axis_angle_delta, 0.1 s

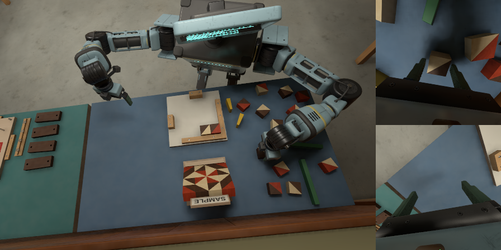R 457 -381 171, -1 0 -100, 0 100 0, 110. L 500 319 38, 0 0 -100, 95 32 0, 61. Base. Camera 795 122 937, -35 -18 -92, -27 96 -9

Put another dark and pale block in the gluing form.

right position: 0.0 0.0 0.0
left position: 0.1 0.0 -0.2; rotation: -0.40 -0.75 0.52 0.1; gripper: 2.1
base: 0.0 0.0 0.0
